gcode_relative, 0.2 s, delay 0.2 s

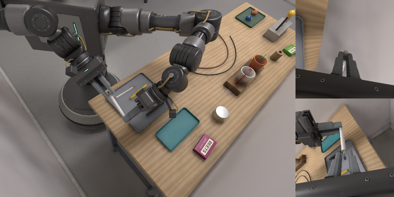R 437 266 168, 41 66 -63, 49 -74 -46, 16. L 519 343 147, 45 -68 -58, 51 -34 79, 10. Camera 758 361 700, -50 8 -86, -4 99 11

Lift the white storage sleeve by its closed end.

T1 G91 G1 X-7.1 Y-7.5 Z3.9
T2 G91 G1 X0.0 Y0.0 Z0.0 A0.0 B0.0 C0.0 S0.0
